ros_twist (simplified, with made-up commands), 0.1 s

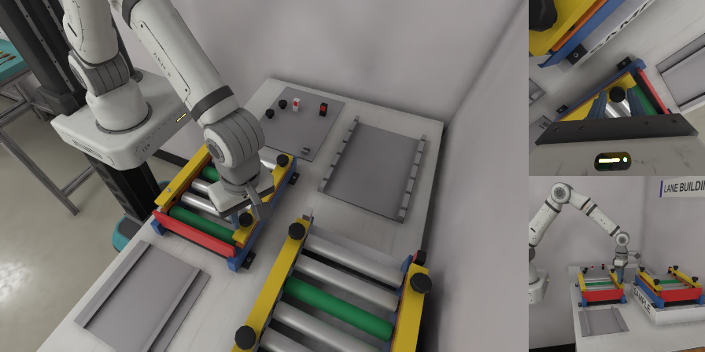R 589 -139 977, -1 0 -100, -46 -89 0, 37. Base. Camera 797 -386 1501, -34 53 -78, 86 51 -3

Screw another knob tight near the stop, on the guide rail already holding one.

twist: {linear: {x: 0.000, y: 0.000, z: 0.000}, angular: {x: 0.00, y: 0.00, z: 0.00}}
gripper: {position: 0.037}
cmd_vel: {linear: {x: 0.000, y: 0.000}, angular: {z: 0.00}}
